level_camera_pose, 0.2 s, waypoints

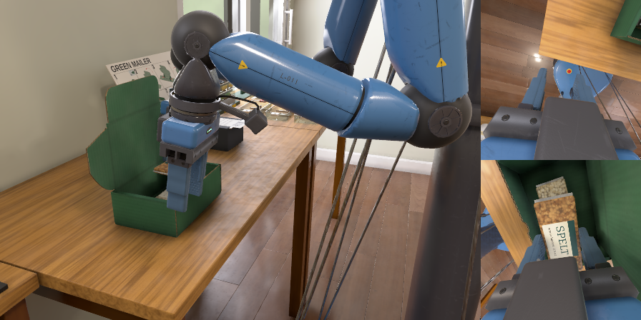R -132 329 860, -10 98 -18, -89 -1 45, 57. L -82 271 561, -14 99 4, 30 0 95, 45. Base. Camera 439, 0 36 93, 100 0 0
R467582465490598482411499545057 L480568390486599504530500595045 B500500500

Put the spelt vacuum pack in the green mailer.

R464583459492598481407500537044
